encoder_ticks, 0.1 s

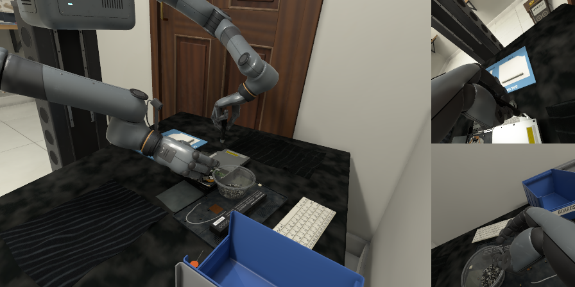R joints 38 44 -74 97 152 33 -16, 552 0 627, 30 81 -50, 94 -35 1, 8, tips 17 29 123, 25 63 125, 6 44 75, -13 40 66. L joints 36 55 -56 91 98 -96 -125, 423 257 617, -3 -5 -100, 95 32 -5, 8, tips 17 -34 123, 25 -58 124, 6 -59 124, -14 -43 56. Torso joints 526. Base. Camera 883 -468 960, -50 74 -44, 81 59 7
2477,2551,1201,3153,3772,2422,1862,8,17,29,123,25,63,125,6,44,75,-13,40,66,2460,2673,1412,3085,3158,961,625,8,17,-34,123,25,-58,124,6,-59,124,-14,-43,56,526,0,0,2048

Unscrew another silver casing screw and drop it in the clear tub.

2477,2551,1201,3153,3772,2422,1862,8,16,30,124,25,64,125,6,44,74,-13,40,66,2492,2649,1361,3100,3087,900,491,0,22,-70,105,23,-39,115,6,-40,113,-13,-42,57,526,0,0,2048
